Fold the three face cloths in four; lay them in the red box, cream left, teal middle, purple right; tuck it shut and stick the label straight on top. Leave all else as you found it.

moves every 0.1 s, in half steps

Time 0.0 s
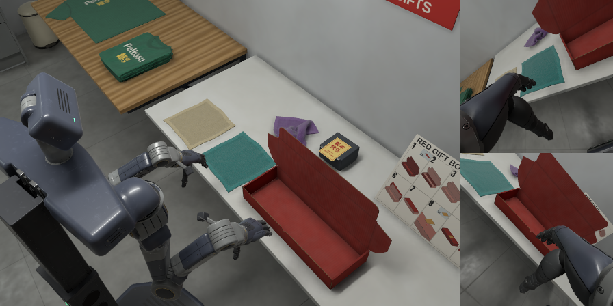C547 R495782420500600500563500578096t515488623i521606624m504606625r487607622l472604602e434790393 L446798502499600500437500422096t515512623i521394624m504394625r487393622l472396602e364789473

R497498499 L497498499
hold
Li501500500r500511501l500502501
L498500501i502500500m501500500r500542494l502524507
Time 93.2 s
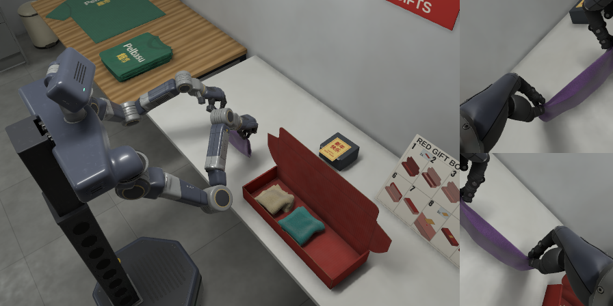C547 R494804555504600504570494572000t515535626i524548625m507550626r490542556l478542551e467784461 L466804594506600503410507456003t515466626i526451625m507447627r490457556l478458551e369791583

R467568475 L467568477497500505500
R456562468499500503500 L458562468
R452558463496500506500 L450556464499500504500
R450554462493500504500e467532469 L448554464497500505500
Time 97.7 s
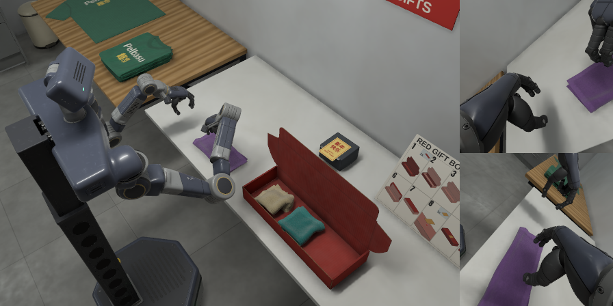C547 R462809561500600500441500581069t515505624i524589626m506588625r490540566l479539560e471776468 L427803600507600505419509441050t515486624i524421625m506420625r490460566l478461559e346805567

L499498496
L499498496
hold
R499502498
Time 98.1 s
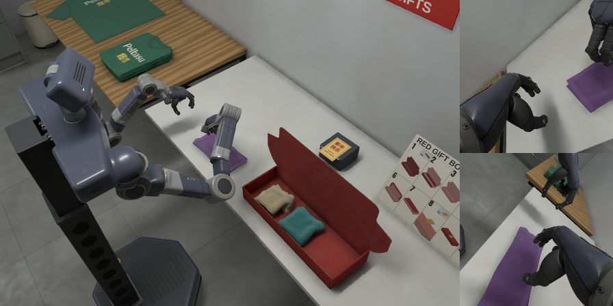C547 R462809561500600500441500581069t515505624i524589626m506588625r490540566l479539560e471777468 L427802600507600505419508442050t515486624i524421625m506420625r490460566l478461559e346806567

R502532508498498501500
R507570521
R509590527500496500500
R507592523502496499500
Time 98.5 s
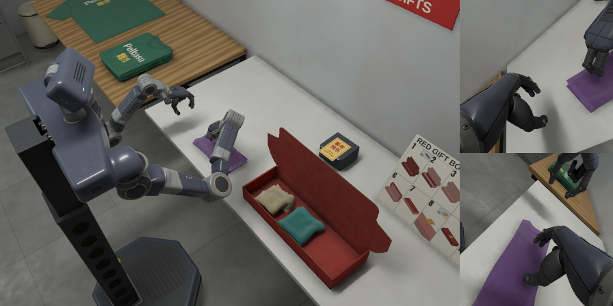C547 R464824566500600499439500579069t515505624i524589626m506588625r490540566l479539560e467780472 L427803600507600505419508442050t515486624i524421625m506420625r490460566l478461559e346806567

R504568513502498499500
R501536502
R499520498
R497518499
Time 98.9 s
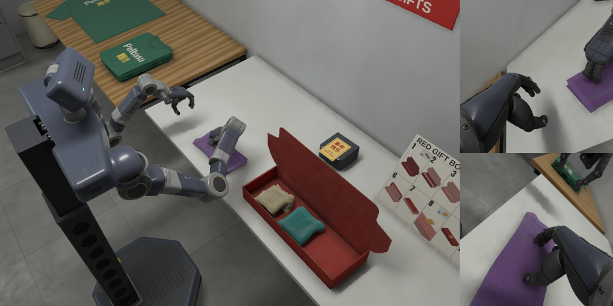C547 R464833567500600500439500579068t515505624i524588626m506588625r490540566l479539560e464782474 L427802600507600505419508442050t515486624i524421625m506420625r490460566l478461559e346806567

R499512498
hold
Rt500502501m501501501
hold
Rt500504501i500498500m500498501
Rt500504500i500496500m500495501
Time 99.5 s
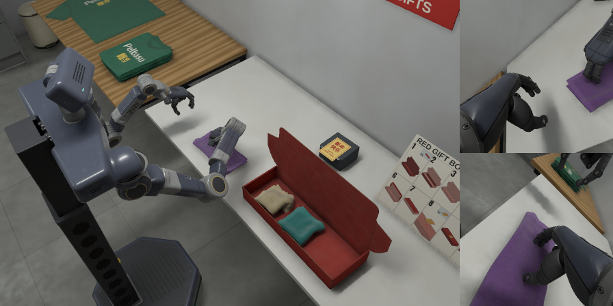C547 R464833567500600501439499579068t515505625i524588626m506587625r490540566l479539560e464783474 L427802600507600505419509442050t515486624i524421625m506420625r490460566l478461559e347805567

R499506496t500503500m500495500
Ri500495500m500495500
Rt500504500i500495500m500495500
Rm500495500
Ri500495500m500495500
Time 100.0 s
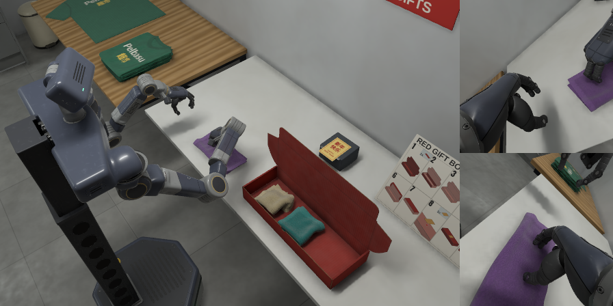C547 R464833567500600501439499579061t515507625i524583625m506582625r490540566l479539560e464783474 L427802600507600505419508442050t515486624i524421625m506420625r490460566l478461559e347805567

Rt500504500i500495500m500495500
Rt500504500i500495500m500495500
Rt500504500i499495500m500495500
Rt500505500i499495500m500495500
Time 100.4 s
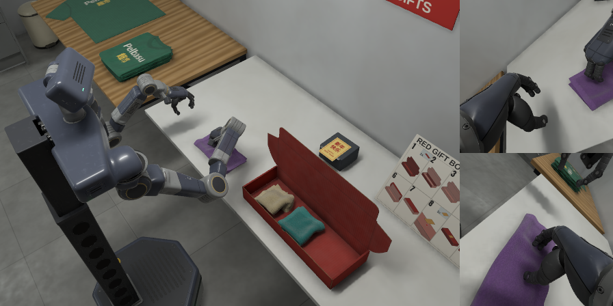C547 R464833567500600501439499579055t515508625i524579625m506578625r490540566l479539560e464783474 L427802600507600505419508442050t515486624i524421625m506420625r490460566l478461559e347805567

Ri500495500m500495500
Rt500505500i500495500m500495500
Rt500505500i500495500m500495500
Rt500505500i500494500m500496500
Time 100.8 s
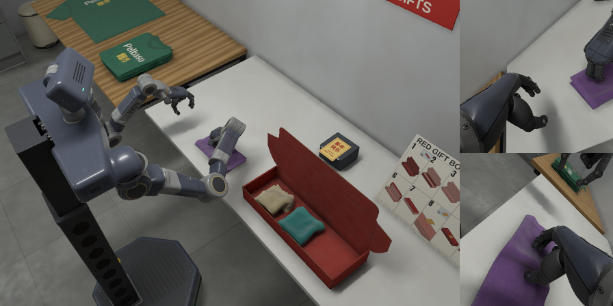C547 R464833567500600501439499579047t515511624i524574626m506572625r490540566l479539560e464783474 L427802600507600505419508442050t515486624i524421625m506420625r490460566l478461559e347805567

Rt500506500i500494500m500496500
Rt500506500i500494500m500496500
Rt500506500i500494500m500496501
Rt500506500i500494500m500496501
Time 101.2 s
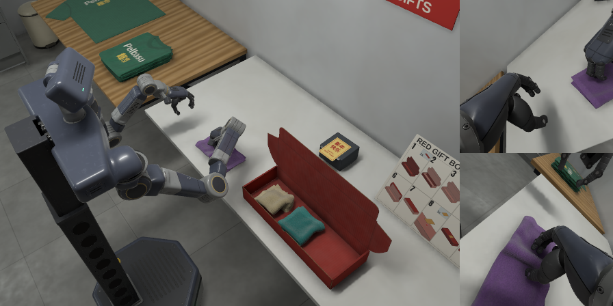C547 R464833567500600501439499579038t515515625i524568626m506568625r490540566l479539560e464783474 L427802600507600505419508442050t515486624i524421625m506420625r490460566l478461559e347805567

Rt500506500i500494500m500496501
Rt500506500i500494500m500495500
Rt500506500i500493500m500495500
R501506496t501507500i500493500m500495500
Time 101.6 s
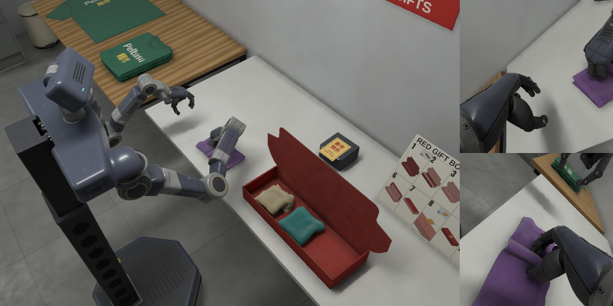C547 R464833567500600501439499579027t514520625i524562626m506562625r490540566l479539560e464783474 L427802600507600505419508442050t515486624i524421625m506420625r490460566l478461559e347805567

R501492496t501507500i500493499m500495500e509490501
R501472496t500507500i500493499m500495500
R499458498t500507500i499493500m500495500
R497452499t500507500m500495500
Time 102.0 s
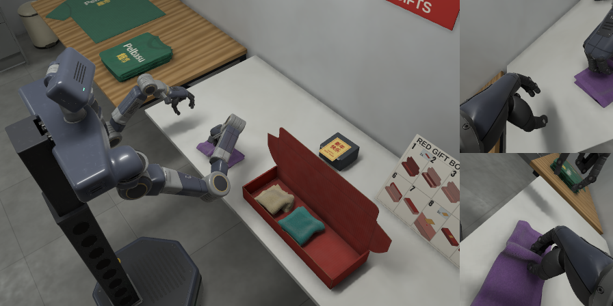C547 R464828567500600500439500579013t515527625i524554626m506556625r490540566l479539560e466780473 L427803600507600505419508442050t515486624i524421625m506420625r490460566l478461559e347806567

R499448496t500508500i499493499m500495500
R499444496t500509499m500494500
R498430494m500494499
R499414490t500507499e523466501
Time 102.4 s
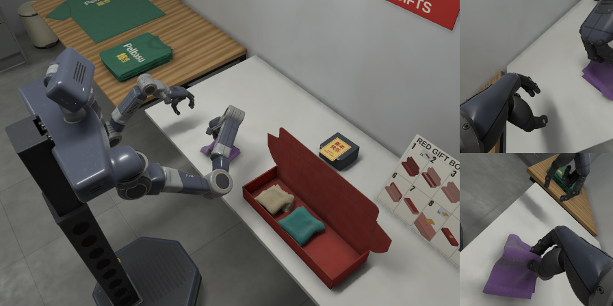C547 R464815567500600500439500579008t515529626i525551626m507553627r490540566l479539560e469777473 L427802600507600505419508442050t515486624i524421625m506420625r490460566l478461559e347805567

R498406486500502500500t501513497i498494498m499495497r500500499l500500499e525462498
R499404484500504500500t501519495i497491497m499493496r500500497l501501498e521462499
R499402484t502523493i497489496m499491495l501501497e519460500
R496408482498502501500r500500497e518460503
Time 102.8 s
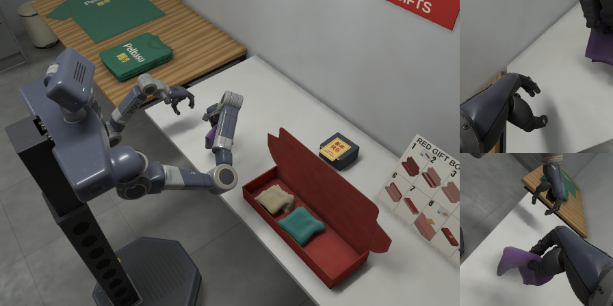C547 R464794564500600501440500580006t515530626i524550626m506552626r490540564l479539558e474768472 L427802600507600505419508442050t515486624i524421625m506420625r490460566l478461559e346805567

R498438488498502501500r500500497l501500498
Rr500500497l500500498
R499498498r500500497l500500498
Rr500500497l500500498
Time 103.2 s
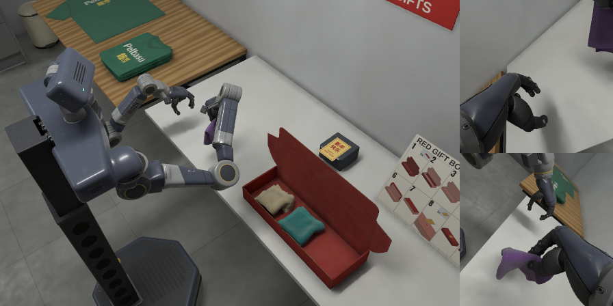C547 R464786562500600500441500581005t515530626i525550626m507552626r490540561l479540555e475765473 L427803600507600505419508442050t515486624i524421625m506420625r490460566l478461559e347806567

Rl500501498
Rr500501497l500501498
Rl500501498 B500498500
Rl500501498 B501491500
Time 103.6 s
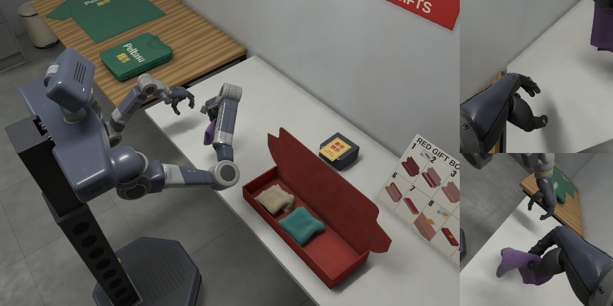C547 R464786562500600500441500581005t515530626i525550626m507552626r490541557l478541552e476765472 L427803600507600505419508442050t515486624i524421625m506420625r490460566l478461559e347806567

Rr500501499 B501482500
Rl500501499 B501474500
Rr499502499 B502466500
B503458500
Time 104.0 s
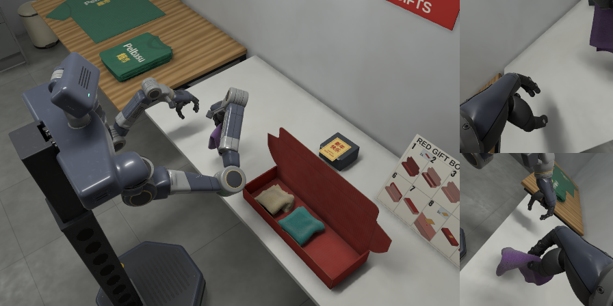C547 R471786554500600500441500581005t515530626i525550626m507552626r490542556l478542551e482765464 L434803592507600505419508442050t515486624i524421625m506420625r490460566l478461559e354806558

B503452500
B503446500
B503441501
B503438501
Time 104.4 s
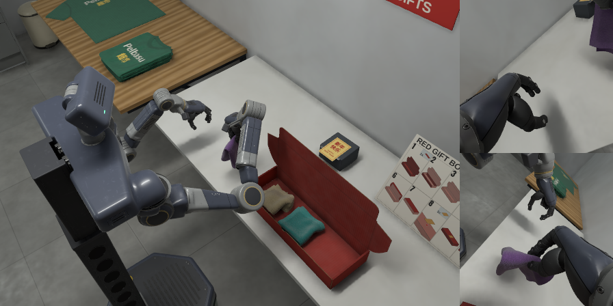C547 R486786536500600499441500581005t515530626i525550626m507552626r490543556l478542551e498765446 L449803573507600505419508441050t515486624i524421625m506420625r490460566l478461559e369806540

B504435500
B504433500
B504432500
B504432500
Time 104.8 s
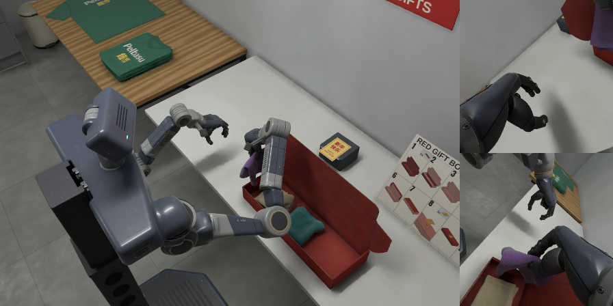C547 R505786512500600500441500581005t515530626i525550626m507552626r490543556l478542551e516765423 L468803550507600505419508441050t515486624i524421625m506420625r490460566l478461559e387806517

B504434500
B504437501
B503441500
B503445500
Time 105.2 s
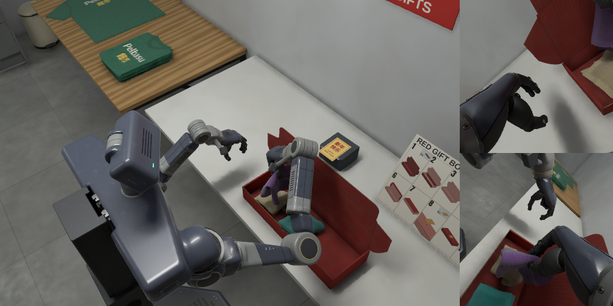C547 R523786490500600500441500581005t515530626i525550626m507552626r490543556l478542551e534765401 L486802528507600505419508441050t515486624i524421625m506420625r490460566l478461559e405806495

B503451500
B503457501
B502464500
B501472500
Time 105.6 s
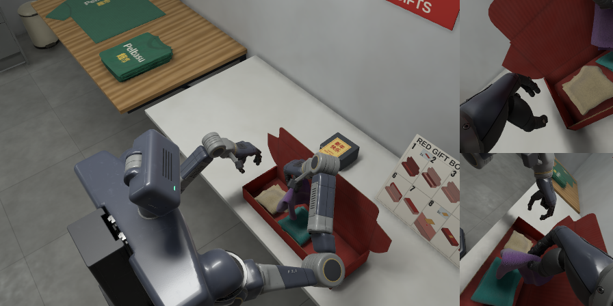C547 R536786475500600500441500581005t515530626i525550626m507552626r490543556l478542551e547765386 L499802513507600505420508441050t515486624i524421625m506420625r490460566l478461559e418806479

B501481500
B501489500
hold
hold
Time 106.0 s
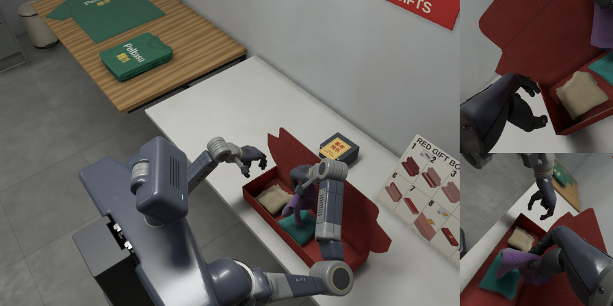C547 R539786470500600500441500581005t515530626i525550626m507552626r490543556l478542551e551765381 L502802508507600505420508441050t515486624i524421625m506420625r490460566l478461559e422806475

hold
hold
hold
hold
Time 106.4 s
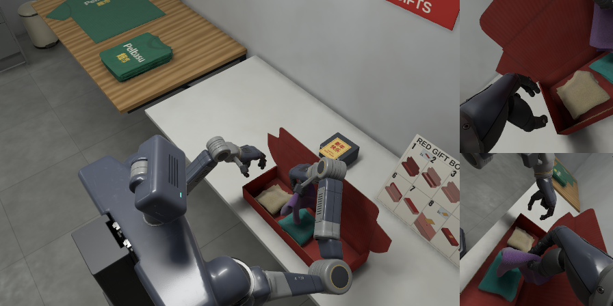C547 R539786471500600500441500581005t515530626i525550626m507552626r490543556l478542551e551765381 L502803509507600505420508441050t515486624i524421625m506420625r490460566l478461559e421806475

hold
hold
hold
hold
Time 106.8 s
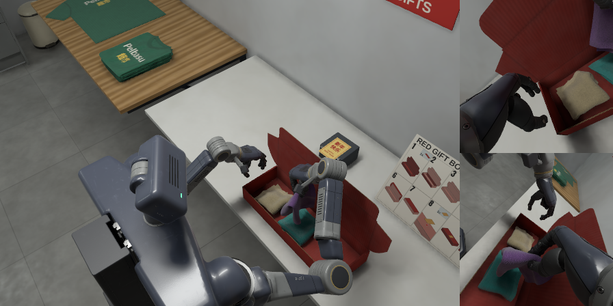C547 R539786471500600500441500581005t515530626i525550626m507552626r490543556l478542551e551765381 L502803509507600505419508441050t515486624i524421625m506420625r490460566l478461559e421806475

hold
R531500458
R562502421
R573510409
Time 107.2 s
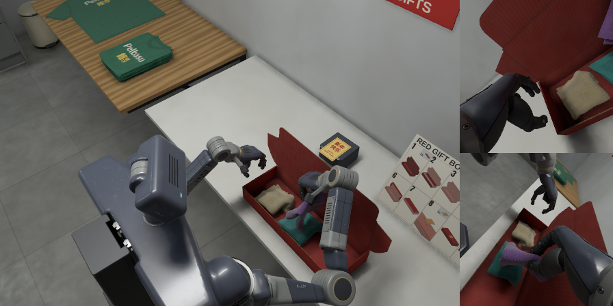C547 R548787460500600500441500581005t515530626i525550626m507552626r490543556l478542551e552767375 L502803509507600505419508441050t515486624i524421625m506420625r490460566l478461559e421806475

R566520417e504516436
R538544450500502500500e496522455
R511568484e487532479
R499578498
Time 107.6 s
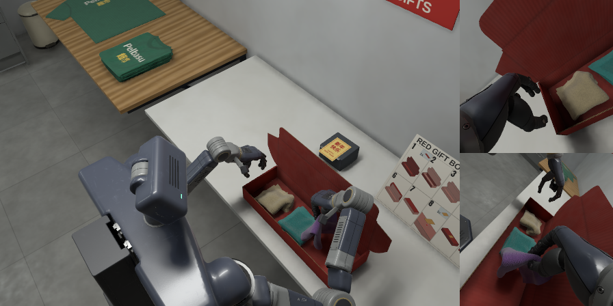C547 R555799451500600500442500581005t515530626i525550626m507552626r490543556l478542551e551773364 L502802509507600505420508441050t515486624i524421625m506420625r490460566l478461559e421806475

R499578498
R504576488495500497500
R511572477492500494500
R521562468491500492500
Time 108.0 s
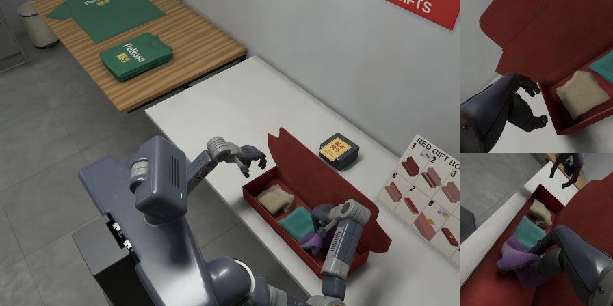C547 R558815448503600496442505581005t515530626i525549625m507552626r490543556l478542551e547780362 L502802509507600505419508441050t515486624i524421625m506420625r490460566l478461559e421806475

R529556459491500492500e496506480
R532550451491500492500
R534546449491498492500
R535542446491500492500
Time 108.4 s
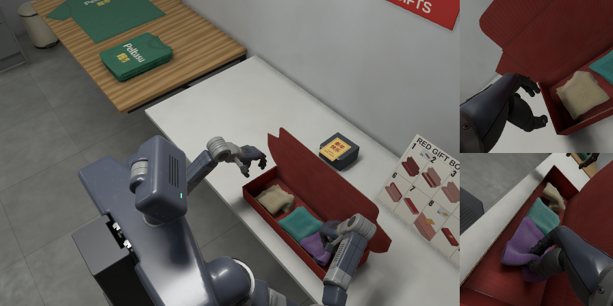C547 R566827437508599489442514580005t515530626i525549625m507552626r490543556l478542551e545782357 L502802509507600505420508441050t515486624i524421625m506420625r490460566l478461559e421805475

R536534448492500494500
R521518468
R506506487
Rm499491496
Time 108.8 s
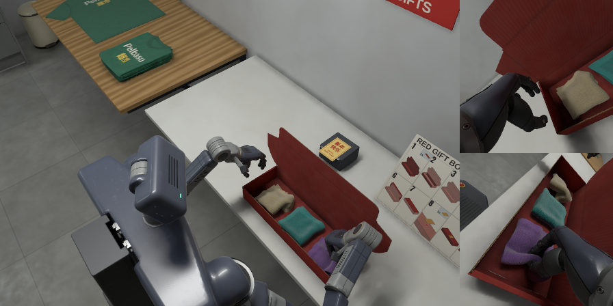C547 R569830431510599487442516580005t515530626i525549625m507552626r490543556l478542551e544782354 L502802509507600505420509441050t515486624i524421625m506420625r490460566l478461559e421805475

hold
hold
L501454504490500482500t500496500i500504500m500504500
Rt501517495i498497498m499496497r500500502l500499501 L501408508479498463500t500488500i500512500m500511500
Rt501507497i500507500m499506499r500499503l501499502 L502392514474498458500i500512500m500511500
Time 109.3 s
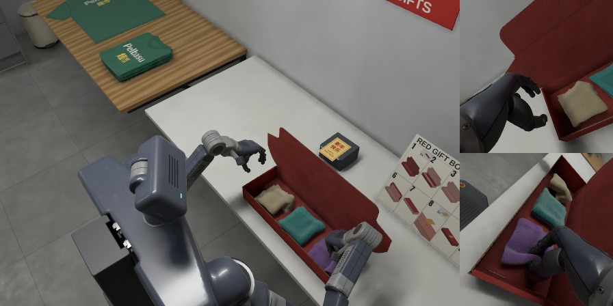C547 R570830431510599487442516580006t515529626i525549625m507552626r490543556l478542551e544782354 L503793509521598497422515440042t515482624i524425625m506424625r490460566l478461559e422804478

Rt500501499i500513501m499512500r500498508l501498507 L506396519469498462500t500489500i500511500m500511500
Rt501500499i499514500m499513500r500499505l501498505 L510400524462500468500t500498500i500505500m500504500
R498496501i499514499m500512501l500499503 L512404530458502474500t500498500m500504500e517452566
R497470503t501499499i498512499m500510501r500500502l500500502 L511414534455506477500t500501500i500501500m500501500e516448562
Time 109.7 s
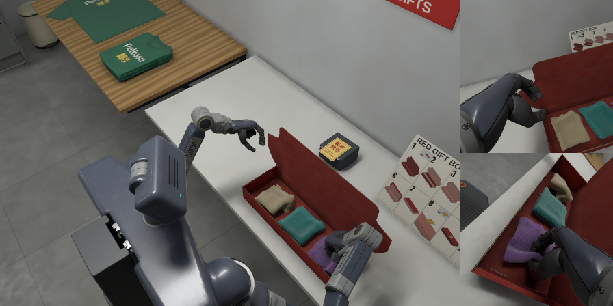C547 R570830431510599486442517580017t515530625i524561625m506562624r490541563l478539557e544782354 L506770514543585471426516435024t515473624i524435625m506434625r490460566l478461559e426795491

R497444503i499509499m500508502 L512424538454510481500t501495499i499503499m500502499r500500499
R496430501i499504500m500503501r500500502e521470499 L526442548457512485500t500499500i500501500m500500501r499500500
R497424499500502500500t500505500m500499500r500499502l501500501 L546460556460512488500t500494499i499503499m500502499r500500499l501500499
R501420496503510501500t500510498i500496500m500495498r500500499l501500500 L571480557468512492500t500500501i500498501m500500501r500500501l501500500
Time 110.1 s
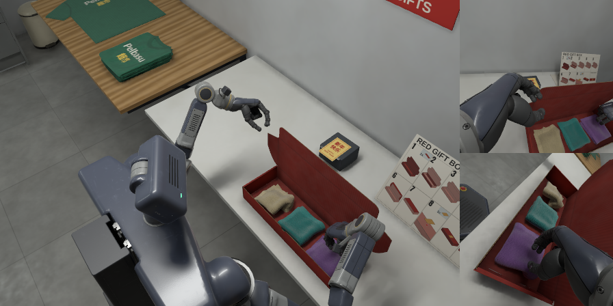C547 R570816431510599486443517580024t515530624i523570624m506569625r490541565l478540558e548777353 L513756524548565442421503438020t515471624i523437625m506435625r490460565l478461559e432784502

R501418491505522503500t500500501i501498501m500496500r500500501l500500501 L582494551477508495500t500497500i500501500m500502500r501500500
R501430485508538506500i501498501r500500501 L554500529t500502501i501498501m500499501r500500501
R500448481511548507500i501498501 L515500508498500501500t500501500
R500462481513552506500t500497500i500497500e483516461 Li500499500m500499500
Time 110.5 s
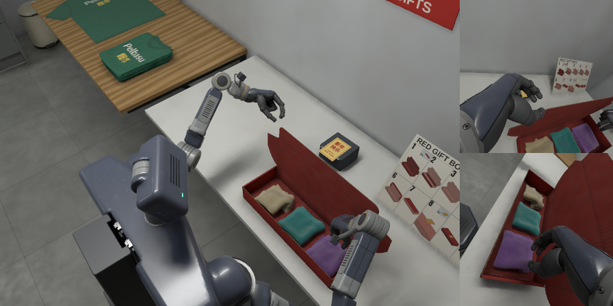C547 R570801429503599490465510593020t515531625i524567626m506565625r490540566l478539559e548776348 L525755531547557433419498442019t515470624i524436626m506436625r490460566l479461559e440776506

R500470481513554506500
R505476482513554508500
R505478482514554510500
R505478482514552510500
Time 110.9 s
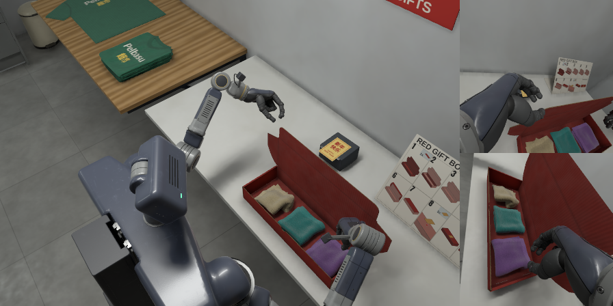C547 R571795425495600501506499600020t515529624i523565625m506565625r490540566l478539559e542782340 L524755531547558433419498442020t515471624i524436625m506435625r490460566l479461559e439776505

R504476480513552508500
R503476478515552508500
R503476478516552510500e471522482
R503474478516552511500e474520485
